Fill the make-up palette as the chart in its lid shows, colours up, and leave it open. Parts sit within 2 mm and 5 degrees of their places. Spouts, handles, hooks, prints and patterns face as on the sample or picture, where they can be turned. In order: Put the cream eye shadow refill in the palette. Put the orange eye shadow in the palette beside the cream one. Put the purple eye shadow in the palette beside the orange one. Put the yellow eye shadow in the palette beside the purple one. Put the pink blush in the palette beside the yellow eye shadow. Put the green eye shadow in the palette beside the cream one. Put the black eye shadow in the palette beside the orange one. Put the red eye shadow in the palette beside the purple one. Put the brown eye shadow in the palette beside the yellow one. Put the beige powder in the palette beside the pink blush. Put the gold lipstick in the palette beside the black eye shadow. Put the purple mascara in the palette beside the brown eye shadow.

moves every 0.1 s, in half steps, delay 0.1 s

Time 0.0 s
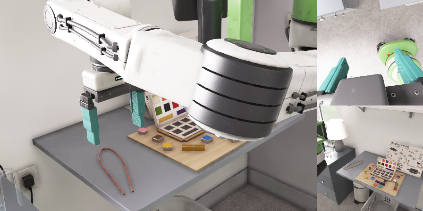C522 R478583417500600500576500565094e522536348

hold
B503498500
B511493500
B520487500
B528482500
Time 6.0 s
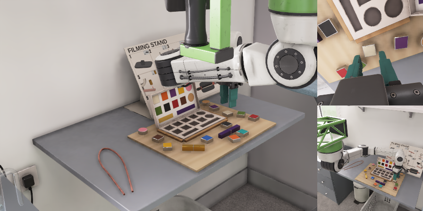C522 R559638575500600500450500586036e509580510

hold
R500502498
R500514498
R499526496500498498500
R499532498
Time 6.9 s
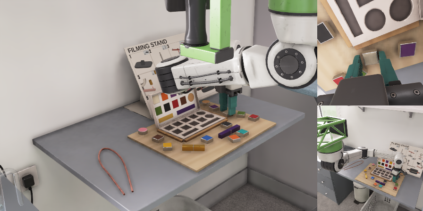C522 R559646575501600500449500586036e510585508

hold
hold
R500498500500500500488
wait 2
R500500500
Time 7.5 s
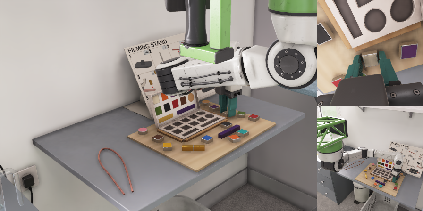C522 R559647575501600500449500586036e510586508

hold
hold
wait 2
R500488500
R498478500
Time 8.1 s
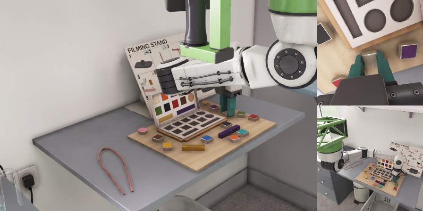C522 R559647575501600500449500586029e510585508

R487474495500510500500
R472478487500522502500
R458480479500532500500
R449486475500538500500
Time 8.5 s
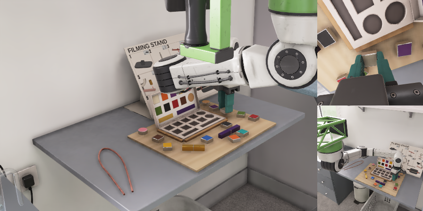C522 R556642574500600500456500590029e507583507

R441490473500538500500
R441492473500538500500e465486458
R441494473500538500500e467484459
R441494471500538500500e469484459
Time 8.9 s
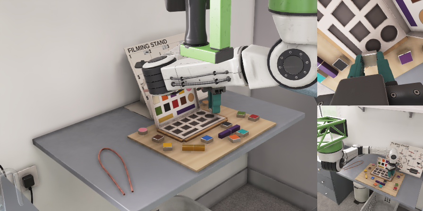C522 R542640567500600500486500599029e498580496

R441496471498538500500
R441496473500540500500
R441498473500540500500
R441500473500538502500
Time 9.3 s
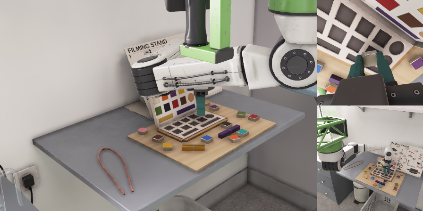C522 R530639562501600500515500599029e492578486

R441500473500538502500
R441500473500540500500e480488458
R441502471500540500500e480486456
R443504473500538500500
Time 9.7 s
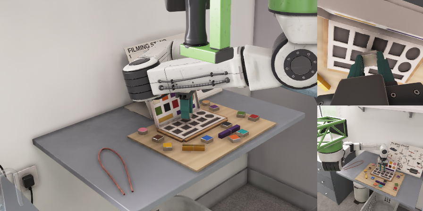C522 R517640556500600500543500590029e488576477

R448504477500538500500
R454506478500538500500
R465508483500534502500
R476512488500528502500
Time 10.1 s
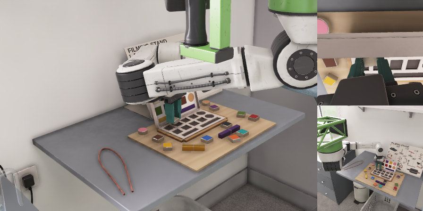C522 R506641551500600500566500575029e486576470

R489510495500516500500
R496508499
R500504500
hold
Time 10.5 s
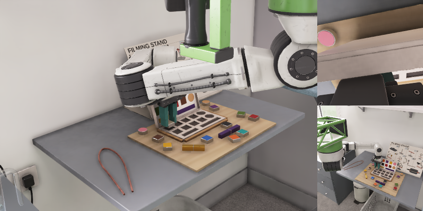C522 R504643550500600500573500568029e485577469

hold
R500504500
R500510500500502500500
R500514500
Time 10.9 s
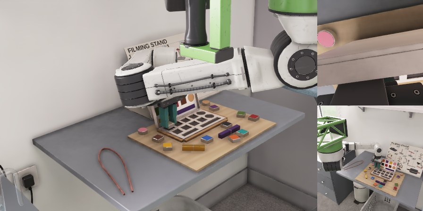C522 R504644550500600500573500568029e486577469

R500512500
R500508500
hold
hold
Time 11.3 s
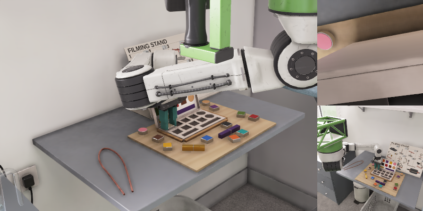C522 R504646550500600500574500568029e486579470

R502502500500500500510
R502502500500500500503
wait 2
R500500500
Re498492500
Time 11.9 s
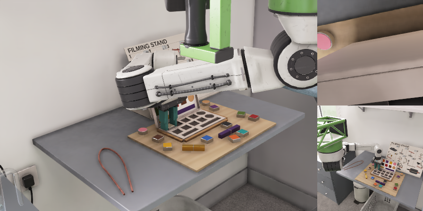C522 R504646550500600500574500568032e486579470

hold
hold
hold
R500488500
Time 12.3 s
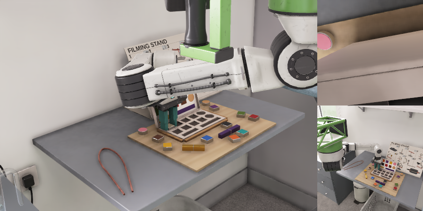C522 R504646550500600500574500568032e486578470

R505476497
R525472484500504500500
R549476469500510500500
R575480457500514500500e494492482
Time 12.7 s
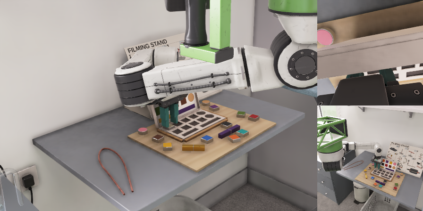C522 R507642548500600500575500566032e485576468

R594484453500518500510e496492491
R603488452500518500500e500498500
R605494452498518500500e503506511
R607498453498518500500e507508522
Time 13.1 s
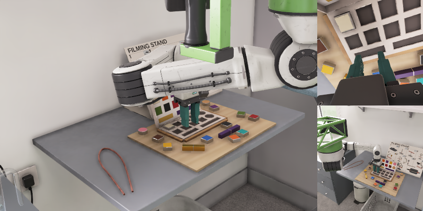C522 R527639538500600501583500556036e485575467

R606500456500520498500e511512530
R597504460500518498500e513516532
R585508464498518500500e515516539
R566512473498516500500e514514534
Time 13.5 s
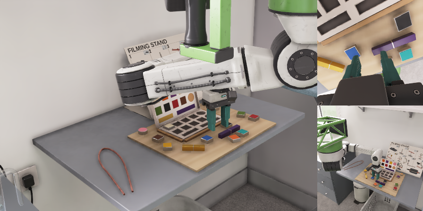C522 R546639529500600501589500546042e486577472

R546514483500512500500
R523514491500508500500
R507510498
hold
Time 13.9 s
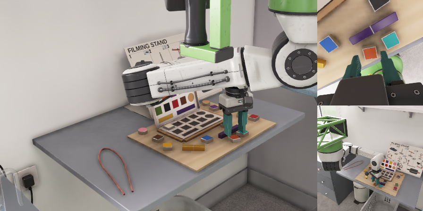C522 R556642525500600500593500537042e489580478

hold
R500500500
hold
R500502500
R500510500500496500500
R499520498500494498492
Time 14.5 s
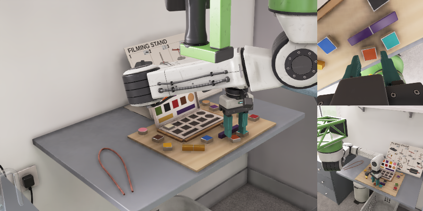C522 R556643525500600500593500537042e489581478

R499522498
R500516500
R502508500
R500502500
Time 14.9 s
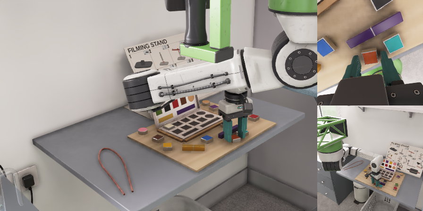C522 R556647525501600500592499539034e489584476

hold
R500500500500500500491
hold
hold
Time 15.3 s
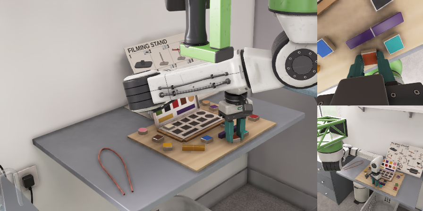C522 R556647525501600500592499539029e489584476

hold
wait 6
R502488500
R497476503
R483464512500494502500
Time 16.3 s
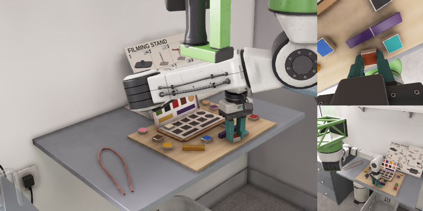C522 R556645525501600500592499539029e489582476

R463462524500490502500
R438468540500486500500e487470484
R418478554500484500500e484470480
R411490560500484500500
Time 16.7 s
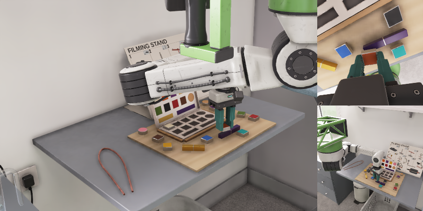C522 R544638533500600500588500548029e487577474

R409498560500482500505
R411504560500482500500
R413508561502484500500e500494506
R419512558502484500500
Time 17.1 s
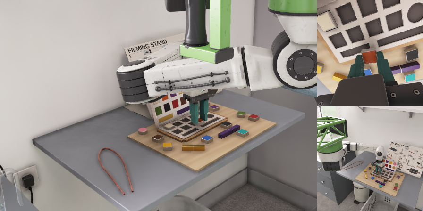C522 R525639546501600500581500559029e486576474

R429514552501484502500
R447516540500484502500
R464514530500488502500
R482512516502494500500
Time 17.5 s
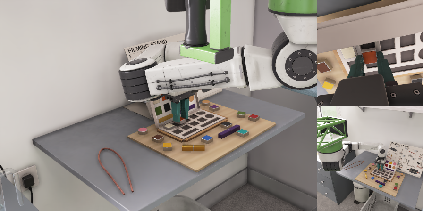C522 R513642556500600499574500567029e488577477

R495510505502498500500
hold
R502502500
hold
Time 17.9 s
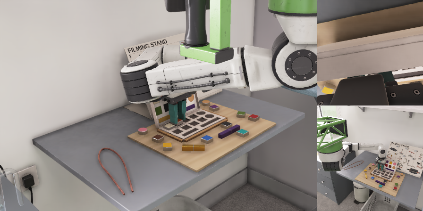C522 R512643556500600500573500568029e488578477

hold
R500504500
R500508500
R500512500
R500512500
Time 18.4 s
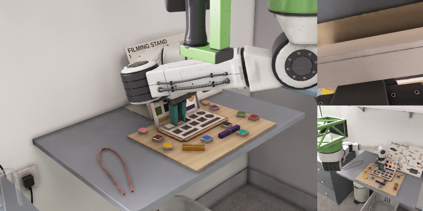C522 R512645556500600500573500568029e488578477

R500510500
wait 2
Re500498500
R500510498
hold
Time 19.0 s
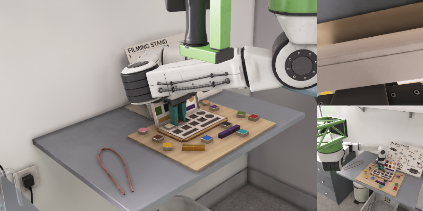C522 R512645556500600500573500568029e488578478

hold
R500500500
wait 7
R500500500500500500510
R500500500500500500503
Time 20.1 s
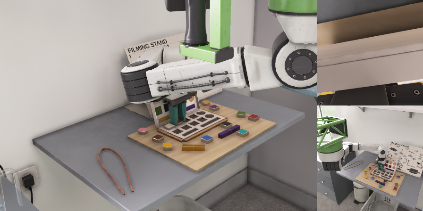C522 R512645556500600500573500568029e488578478

hold
hold
hold
hold
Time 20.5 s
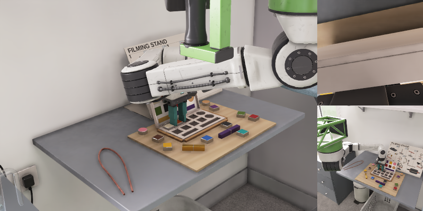C522 R512645556500600500573500568031e488578478

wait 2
R500492498
R504484501
R517478515500502500500
R533476531500506500500
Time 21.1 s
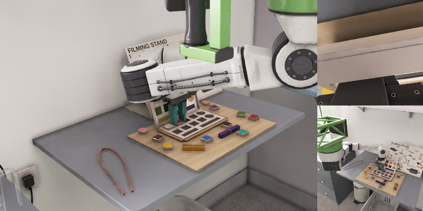C522 R513643557500600500573500568032e489577479

R552480548500510500500
R565486560500512500507e531490572
R572492567500512500500e540490580
R572496567500512500500e546494580
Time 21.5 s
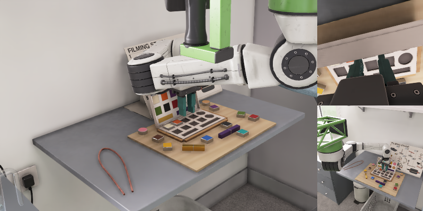C522 R524639568500600500578500562032e495575493

R572500566500512500500e551496577
R572502566500512500500
R565506562502512500500
R557510553502512500500
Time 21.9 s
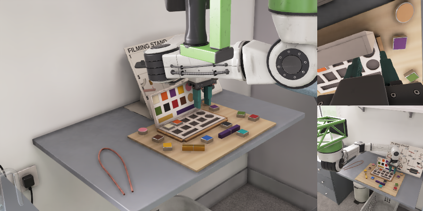C522 R540640582500600499584500555039e507575509

R544514540502512500500
R531516526500510500500
R513512514
R505508505
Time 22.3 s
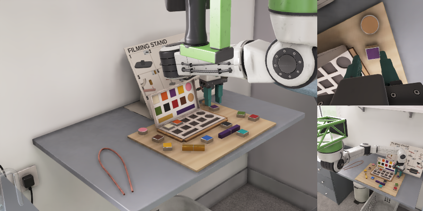C522 R548643589500600499588500548039e514576515

R500504500
hold
hold
R500508498
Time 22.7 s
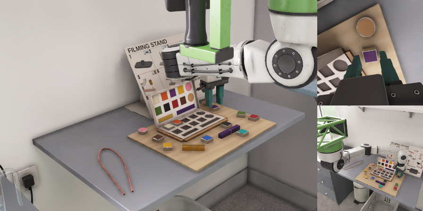C522 R548644590500600500588500548039e514577515

R500516498500500500495
R500518500
R500514500
R500508500
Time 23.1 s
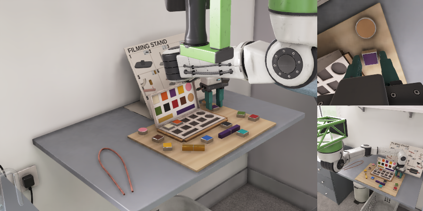C522 R548647589500600500588500548036e514578515

hold
hold
R500498500502500500491
hold
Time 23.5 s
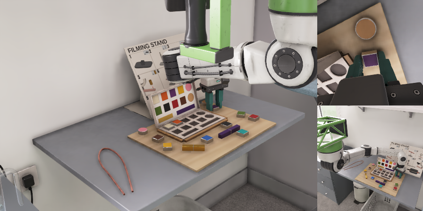C522 R548647589500600500588500548030e514579515

hold
hold
R500500500500500500496
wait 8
R500488500e498488501
R497476497e492482498
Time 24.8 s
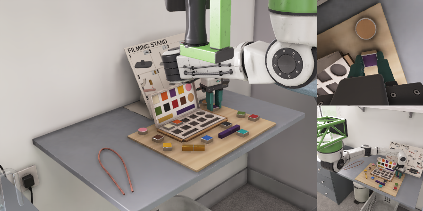C522 R548647589500600500588500548029e514578515

R484470483500496500500e479482486
R467472469498492500500
R446476453498488500500
R433484440500486500500
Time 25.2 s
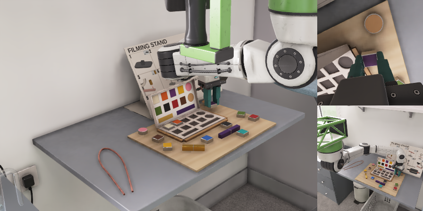C522 R543641585500600500586500552029e507575509

R428492434500484500500e440496427
R428496434500484500500e446498427
R433502440498486500500e455500431
R441508446498486500500
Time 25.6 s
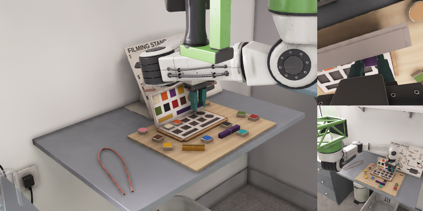C522 R529640573500600501580500560029e497575497

R456512460500486500500
R471514474500488500500
R487514486
R495510495
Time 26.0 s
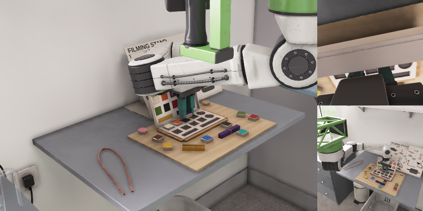C522 R519643564500600500573500568029e492577486

hold
hold
hold
R501506502
R501510502
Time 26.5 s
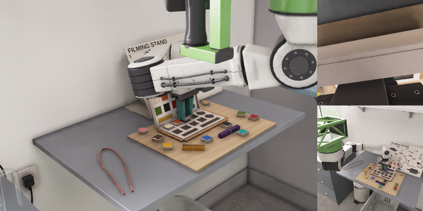C522 R519644564500600500573500568029e492578486

R502512500
R500512498
hold
R500508500
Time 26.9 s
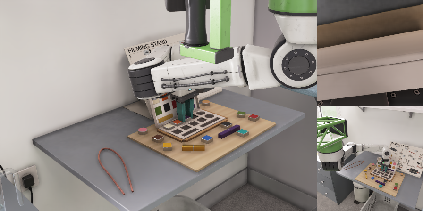C522 R519646564500600500573500568029e492579486

R500502500500500500505
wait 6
R500500500
hold
hold
hold
R500500500500500500510
R500500500500500500503
hold
hold
hold
